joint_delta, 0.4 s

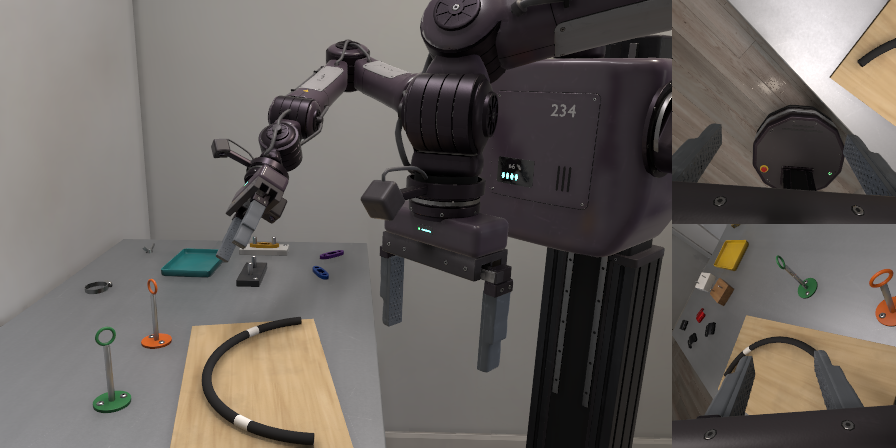R joints 17 108 -29 132 -19 -1 -38, 494 -267 161, 69 40 -61, 0 -84 -55, 53. L joints 128 26 -120 99 -73 31 159, 490 123 168, 0 0 -100, 0 -100 0, 110. Torso joints 643. Camera 884 448 407, -61 -75 -25, -77 63 1

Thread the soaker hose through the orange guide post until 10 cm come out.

R449280621455346460091493 L501500500500499501500500
